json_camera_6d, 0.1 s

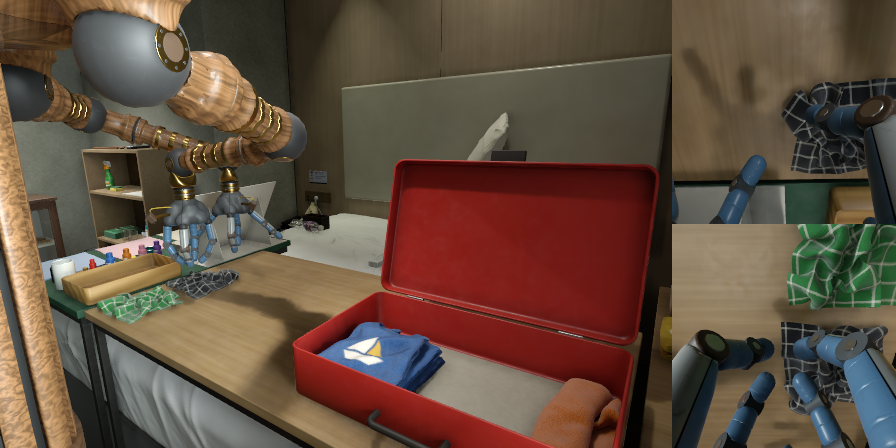R -427 102 1271, 4 97 22, -12 -22 97, 35, tips 0 -27 179, 27 0 179, 0 27 179, -27 0 179. L -336 67 1441, 5 97 23, 10 23 -97, 63, tips 0 42 179, 146 0 157, 0 -41 179, -146 0 157. Base. Camera 502, -4 -97 -23
{"right": {"position": [-0.427, 0.102, 1.271], "rotation": [-0.992, 0.063, -0.108, -0.120, -0.218, 0.969], "gripper": 0.035, "thumb": [0.000, -0.027, 0.179], "index": [0.027, 0.000, 0.179], "middle": [0.000, 0.027, 0.179], "ring": [-0.027, 0.000, 0.179]}, "left": {"position": [-0.336, 0.067, 1.441], "rotation": [0.994, -0.067, 0.086, 0.099, 0.225, -0.969], "gripper": 0.063, "thumb": [0.000, 0.042, 0.179], "index": [0.146, 0.000, 0.157], "middle": [0.000, -0.041, 0.179], "ring": [-0.146, 0.000, 0.157]}, "base": [0.000, 0.000, 0.000]}

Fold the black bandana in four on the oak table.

{"right": {"position": [-0.427, 0.102, 1.271], "rotation": [-0.992, 0.063, -0.108, -0.120, -0.218, 0.969], "gripper": 0.036, "thumb": [0.000, -0.028, 0.179], "index": [0.027, 0.000, 0.179], "middle": [0.000, 0.027, 0.179], "ring": [-0.027, 0.000, 0.179]}, "left": {"position": [-0.338, 0.086, 1.441], "rotation": [0.987, -0.074, 0.142, 0.155, 0.220, -0.963], "gripper": 0.064, "thumb": [0.000, 0.042, 0.179], "index": [0.146, 0.000, 0.157], "middle": [0.000, -0.042, 0.179], "ring": [-0.146, 0.000, 0.157]}, "base": [0.000, 0.000, 0.000]}
